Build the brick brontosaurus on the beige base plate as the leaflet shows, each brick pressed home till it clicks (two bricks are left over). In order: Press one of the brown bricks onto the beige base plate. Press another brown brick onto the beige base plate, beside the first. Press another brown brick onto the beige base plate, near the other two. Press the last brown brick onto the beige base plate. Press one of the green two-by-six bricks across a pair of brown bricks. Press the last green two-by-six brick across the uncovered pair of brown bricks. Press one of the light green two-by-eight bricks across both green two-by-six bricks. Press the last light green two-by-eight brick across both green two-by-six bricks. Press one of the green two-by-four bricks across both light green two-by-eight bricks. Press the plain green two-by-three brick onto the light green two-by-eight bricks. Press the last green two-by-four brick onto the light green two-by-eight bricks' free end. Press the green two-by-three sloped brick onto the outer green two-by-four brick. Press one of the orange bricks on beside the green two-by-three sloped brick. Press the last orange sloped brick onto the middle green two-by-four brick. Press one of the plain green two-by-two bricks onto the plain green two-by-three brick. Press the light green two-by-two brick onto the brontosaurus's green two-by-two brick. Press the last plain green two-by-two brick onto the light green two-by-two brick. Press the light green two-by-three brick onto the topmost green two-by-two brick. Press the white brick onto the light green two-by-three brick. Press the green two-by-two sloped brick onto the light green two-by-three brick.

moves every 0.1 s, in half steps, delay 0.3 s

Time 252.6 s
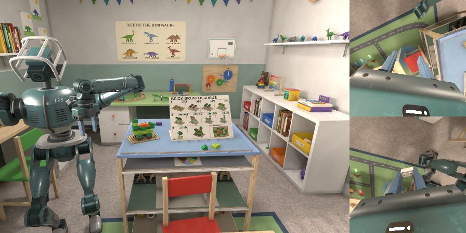C517 R289613450501600500450501587030e217551469 L403590477501600500552499586054e449543535

B502499502
B508498509
B517496519
B527494530
B536492539
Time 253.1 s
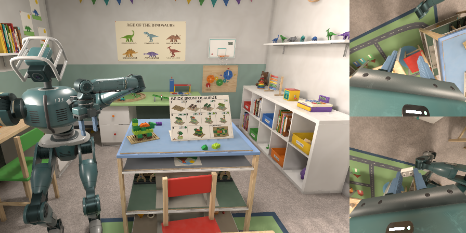C517 R289613450501600500450501587030e217551469 L403590477501600500552500586054e449543536

B543491548
B550490555
B556489562
B561488568
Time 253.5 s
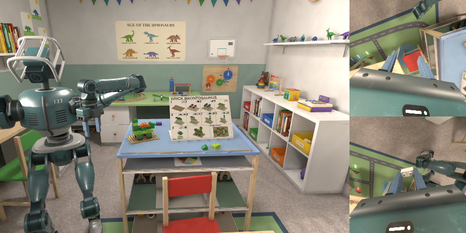C517 R299613438501600500443501582030e225551450 L409590474501600500545500590054e451543536

B565488573
B569488576
B570488577
B570487577
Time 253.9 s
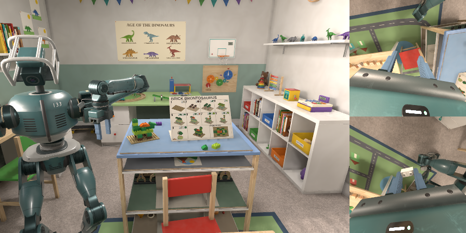C517 R323613412501600500429501571030e248551411 L425590467501600500528500596054e455543536

B569488576
B567488574
B563489571
B558489565
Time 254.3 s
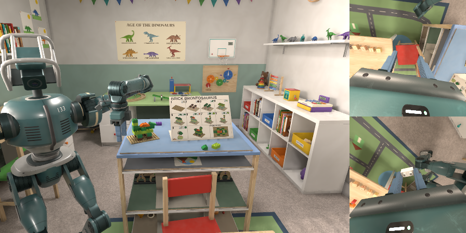C517 R359613386501600500415500553030e287551368 L447590463500600500505500600054e460543536

B552490559
B546490551
B538492543
B530493534
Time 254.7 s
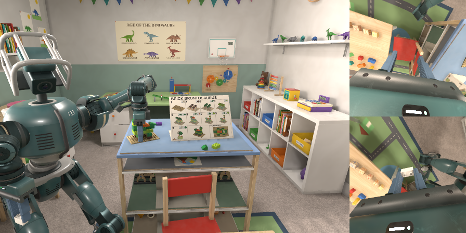C517 R397613370501600500406500534030e330551338 L467590464500600500484500599054e464543538

B521495524
B513497514
hold
hold
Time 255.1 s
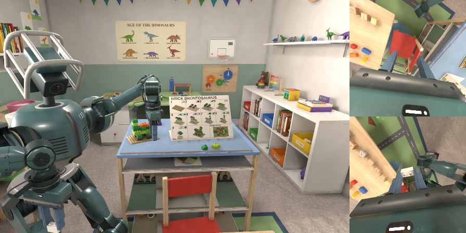C517 R423613364500600501402500521030e361551323 L479590466500600501471500596054e467543540

hold
hold
hold
L529512525498528504500
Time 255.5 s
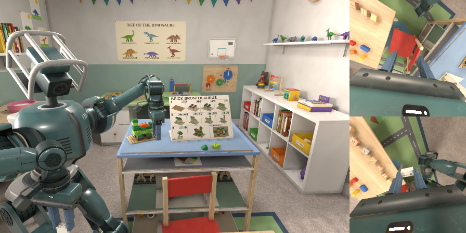C517 R428613364501600500402501519030e367551321 L481590467500600501469500595054e467543540

L558526555498556510500
L577536576498576513500
L585538582499584511500
L589538586502588511500e501528513
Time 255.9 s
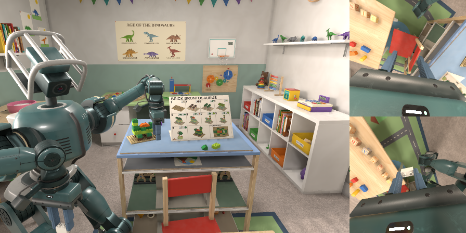C517 R427613363501600501402501519030e366551321 L483591469499600500476499597054e467544542

L591540588505590512500
L592540589507590510500
L593540591508588509500
L595540589511588506500
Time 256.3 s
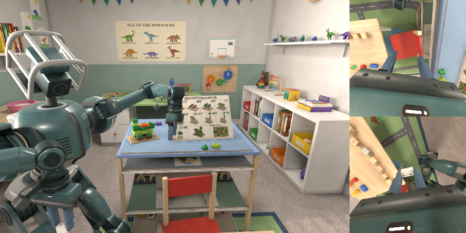C517 R428613364501600500402501519030e366551321 L501599486491599503534500594054e467554547

L595540589513590505500
L596540588513590502500
L598540587513590502500e512508484
L601542587513590499500e513512485
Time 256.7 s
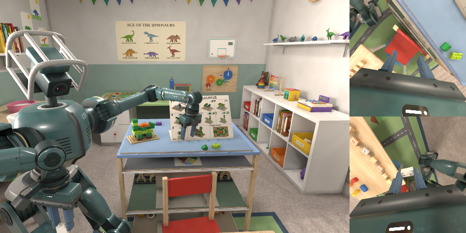C517 R428613364501600500402501519030e366551321 L520607505489598516584500554054e470558546

L602540586513590496500e512518489
L599542583513588494500e506518495
L595542578512584492500e509524495
L583538565510572491500
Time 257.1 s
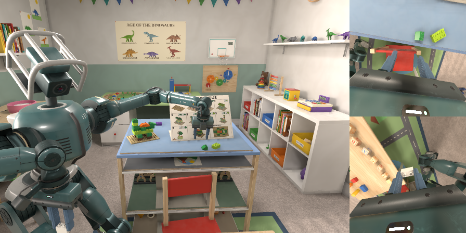C517 R428613364501600500402501519030e366551321 L541616523501596528600501492054e473561542

L564534550506554492500
L537520526503530494500
hold
hold
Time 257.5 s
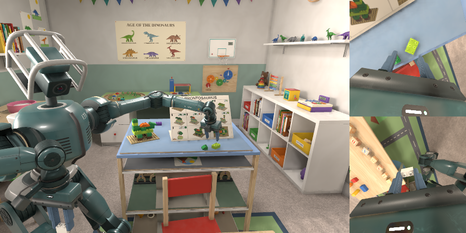C517 R428613364501600500402501519030e366551321 L560625540522593529578501438054e475566541

hold
hold
hold
L503514497501502499500
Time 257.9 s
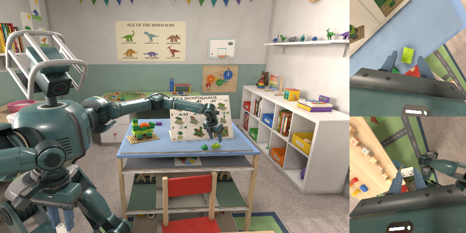C517 R428613364501600500402501519030e366551321 L564627543528592527570500428054e475568540

L504532496
L502542496
L500538500499500499500
L500528500
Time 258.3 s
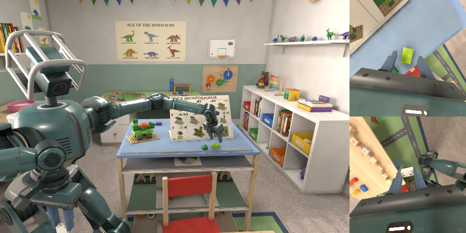C517 R428613364501600500402501519030e366551321 L565629543528592527569500428054e475568540

L500518500
hold
hold
hold
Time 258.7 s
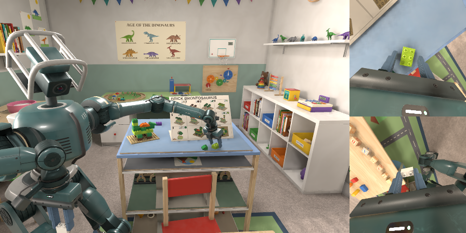C517 R428613364501600500402501519030e366551321 L565636542529592527569499428054e476572539

L500500500500500500460
L500500500500500500460
L500500500500500500460
hold
L500500500500500500460
L500500500500500500460
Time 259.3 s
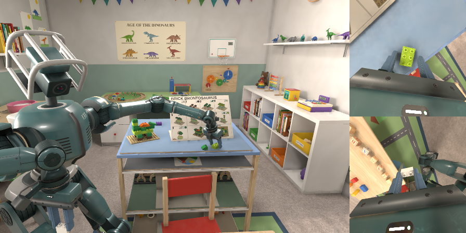C517 R428613364501600500402501519030e366551321 L565637542529592527569499428054e476572539

L500500500500500500466
hold
L500476500500502500500
L500436500500508500500
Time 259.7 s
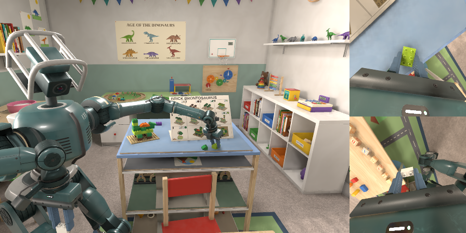C517 R428613364501600500402501519030e366551321 L565637542529592527569499428031e476572539

L481420479499520501500
L452440447497536506500
L426462424497544506500
L411476411498550507500
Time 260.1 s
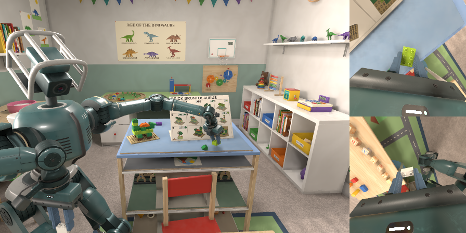C517 R428613364501600500402501519030e366551321 L565628542530592525566499425030e475570541

L403482402497552508500
L401484400497554508500
L400486399498554510500
L400488399498554510500
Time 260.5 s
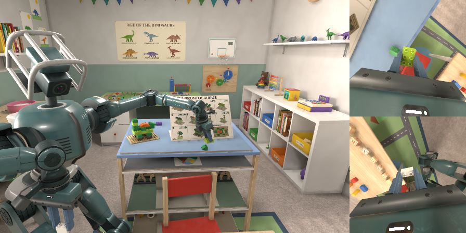C517 R428613364501600501402501519030e366551321 L549620526533593514538500407030e465566553

L399490400500552508500
L397490402500552508500
L399490400501554510500
L397490399501554510500
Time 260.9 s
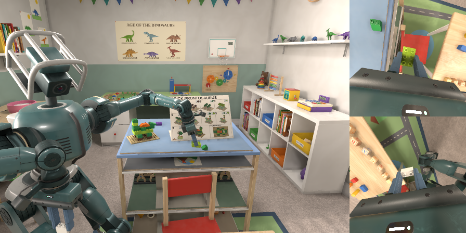C517 R428613364501600500402501519030e366551321 L528617504531595500500500400030e459567559

L396490400502554509500e525478471
L396490400502554509500e533474462
L400490405504552507500e539472451
L409494415504548507500e539474448
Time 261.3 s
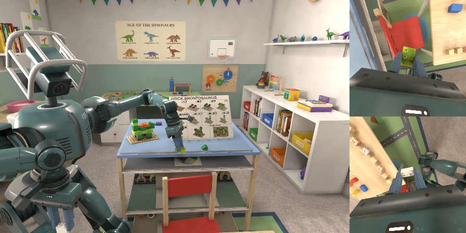C517 R428613364501600500402501519030e366551321 L506615484524597491462501407030e461566558

L427496431503538506500e533478451
L459498461501522504500
hold
L499500499
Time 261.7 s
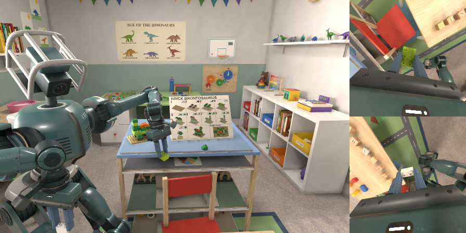C517 R428613364501600500402501519030e366550321 L487613465516598487432501427030e468560549

hold
hold
B500500504
B500500511
B499500518
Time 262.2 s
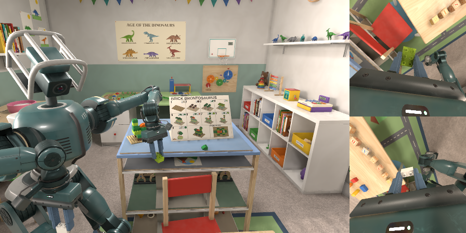C517 R428613364501600500402501519030e366551321 L483613462514598486427500431030e471558545

B499500525
B500501532
B500501538
B500500544
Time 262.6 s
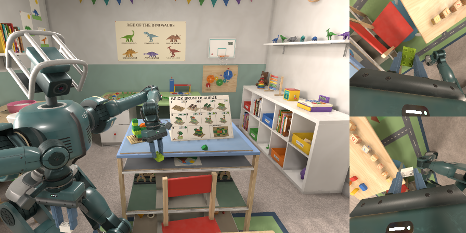C517 R430613365501600501401501516030e370551321 L483613465514598487429501429030e468558547

B500500550
B500500556
B500501561
B500500566
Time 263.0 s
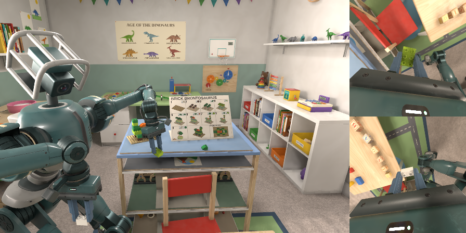C517 R439613372501600501400501505030e384551322 L481613477516598488438500422030e457558557

B500500570
B500500574
B500501578
B500501581
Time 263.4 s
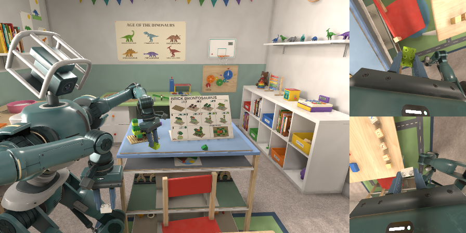C517 R453613385500600501401501487030e408551325 L475613496517598491452500412030e437558570

B500501583
B500501584
B499500585
B499500586
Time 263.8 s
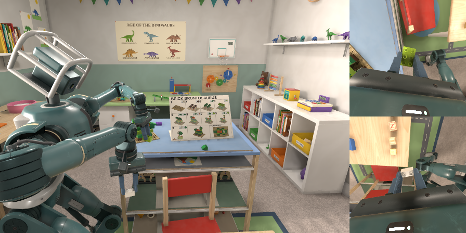C517 R466613404500600501406500465030e436550336 L463613517519598495474500404030e409558582

B500500587
B500501586
B500501585
B500501583
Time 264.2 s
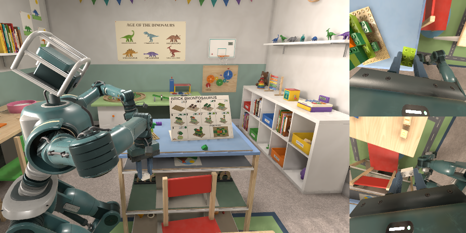C517 R475613429500600501418500443030e463550355 L444613537520598500499500400030e376558586

B500500581
B500500578
B500501575
B500501572
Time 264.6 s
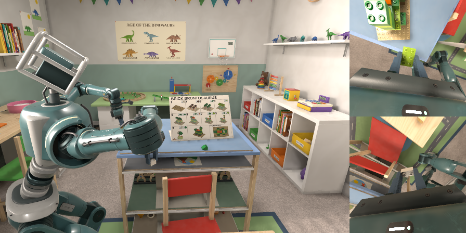C517 R478613455500600501435500424030e485550381 L420613552519598505524500403030e342558582

B500500567
B500500562
B500500557
B500501552
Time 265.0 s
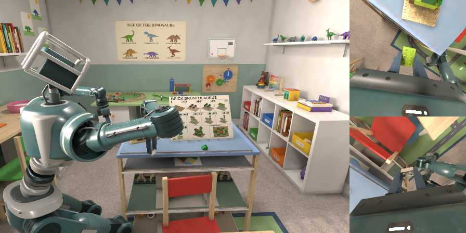C517 R475613478500600501453500412030e498550408 L397613560517598509545500411030e314558572

B500501546
B500500540
B499500533
B499500527
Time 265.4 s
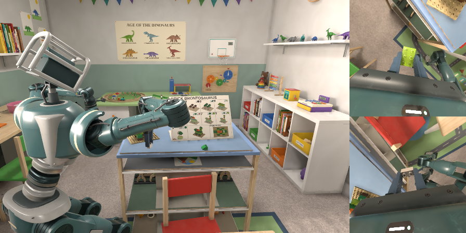C517 R469613495500600501469501405030e504551429 L378613562516598512560500420030e295558560

B500500520
B501500513
hold
hold
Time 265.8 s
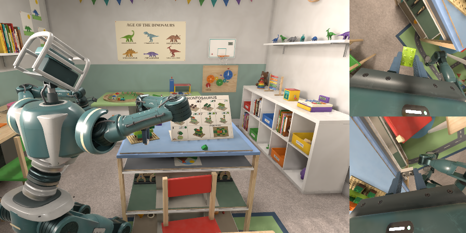C517 R464613505500600501479501402030e506551443 L367613562514598514568500426030e284558551

hold
hold
hold
L539488505503506497500
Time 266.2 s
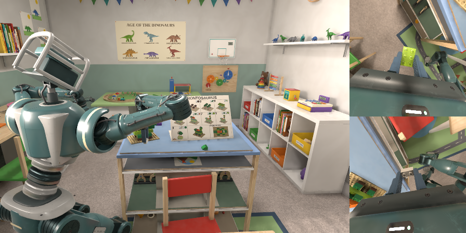C517 R463613507500600501482501402030e506551446 L365613562514598514569500428030e282558549

L580476511504510496500
L610470514505514493500
L618466514506516492500e595472536
L622464516508516490500e602474529
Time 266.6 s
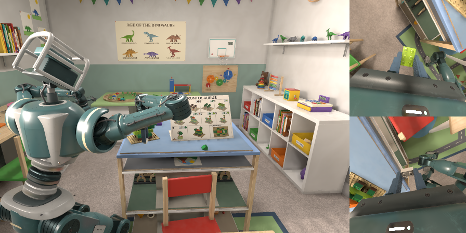C517 R463613507500600501482501402030e506551446 L370611563515598515567501426030e284558550

L625464516506516489500e601478522
L627468515506516489500e601484516
L627468515506516489500e600488509
L625470516506516489500
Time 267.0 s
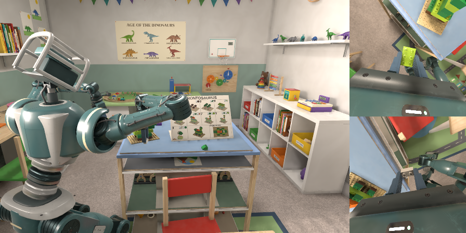C517 R463613507500600501482501402030e506551446 L395604566522596516559501419030e305552558

L620474516506516489500
L601488513505512490500
L579500509505508493500
L544508506
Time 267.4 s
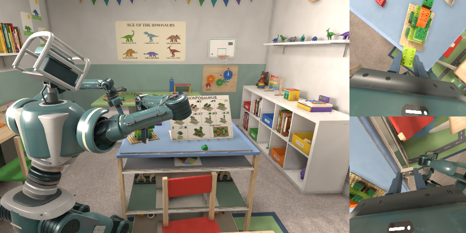C517 R463613507500600501482501402030e506550446 L421597569530594517549500413030e327549561

L514510503
L500506503
hold
hold
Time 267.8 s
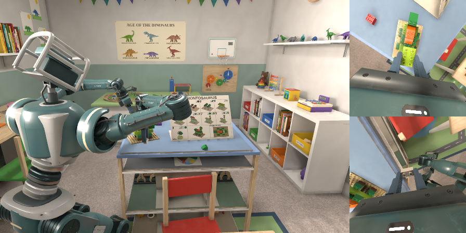C517 R463613507500600501482501402030e506550446 L435598570534592517544500410030e341551560

L500504500500502500500
L500510500
L500512500
L500510500
L500510500
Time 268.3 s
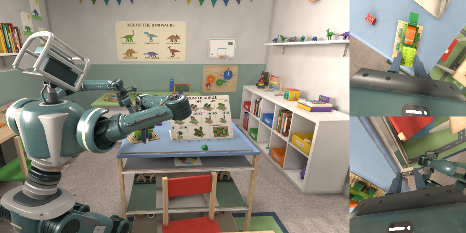C517 R463613507500600501482501402030e506550446 L435598570535592517544500410030e341551560

L500510500
L499514499
L499518499
L500524500500500500500
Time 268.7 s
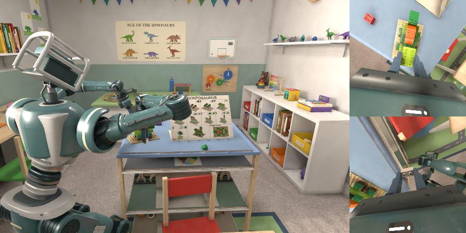C517 R463613507500600501482501402030e506550446 L435601570535592517543500410030e341553560

L500524500
L500522500
hold
hold
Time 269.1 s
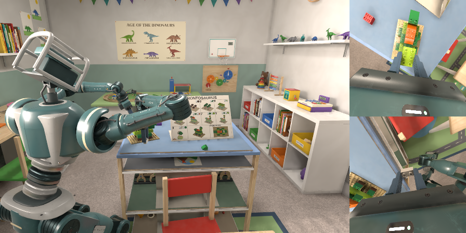C517 R463613507500600501482501402030e506550446 L435602570536591518544500410030e340553561

L500512500499500501500
L500502500500500500511
L500500500
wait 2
R498498507500498500500 L500492500
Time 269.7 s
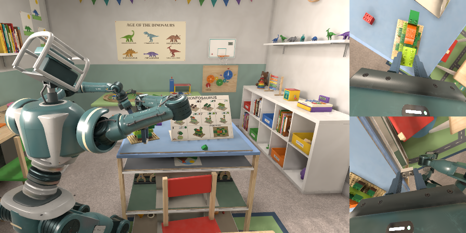C517 R463613507500600501482501402030e506551446 L435602570537591518544500410035e340554561

R487486536500490500500 L497460500499498501500
R474474570500480500500 L487428498498496504500
R464464597500472500500 L445434490495494510500e467458490
R459458610499468501500 L400462483492490512513e427466497
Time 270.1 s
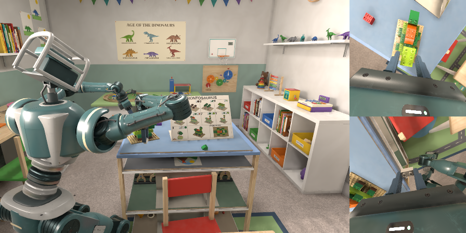C517 R463613507500600501482501402030e506550446 L435601570537591518544500410041e340553561

R456456615499468501500 L374482480491486514500
R456458618500468500500 L367492478491486514500
R458460617500466500500e433480599 L368498477492488515500
R458460617500466500500 L367500475489488515500
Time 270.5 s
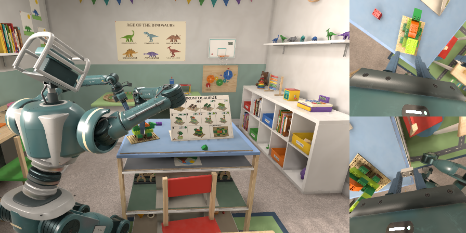C517 R457606526499600500500500400030e499542466 L424590568531594517548500412045e332546559

R458462617503468500500 L367502475489486515500
R459468613503468500500 L367506475489486515500e399508473
R466482596500474500500 L368510477489486515500e400514467
R472496574500482500500 L369514475488486514500e400524461
